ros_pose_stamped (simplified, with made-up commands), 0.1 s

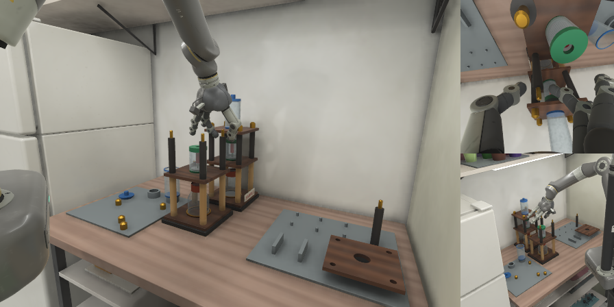R 650 291 299, 40 21 -89, -31 95 9, 43, tips 0 -33 175, 30 112 167, 0 33 178, -30 110 168. Base. Camera 187 -419 417, 56 80 -21, 82 -57 2
pose: {position: {x: 0.6498, y: 0.2910, z: 0.2989}, orientation: {x: -0.144, y: 0.961, z: 0.077, w: 0.222}}
gripper: {position: 0.0434}
thumb: {thumb_x: 0.0000, thumb_y: -0.0334, thumb_z: 0.1752}
index: {index_x: 0.0303, index_y: 0.1123, index_z: 0.1669}
middle: {middle_x: 0.0000, middle_y: 0.0332, middle_z: 0.1778}
ring: {ring_x: -0.0303, ring_y: 0.1101, ring_z: 0.1680}
base: {forward: 0.0000, left: 0.0000, turn_left: 0.000}

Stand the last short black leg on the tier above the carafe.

pose: {position: {x: 0.6554, y: 0.2818, z: 0.3343}, orientation: {x: -0.132, y: 0.963, z: 0.075, w: 0.222}}
gripper: {position: 0.0471}
thumb: {thumb_x: 0.0000, thumb_y: -0.0361, thumb_z: 0.1750}
index: {index_x: 0.0303, index_y: 0.1233, index_z: 0.1582}
middle: {middle_x: 0.0000, middle_y: 0.0341, middle_z: 0.1777}
ring: {ring_x: -0.0303, ring_y: 0.1223, ring_z: 0.1586}
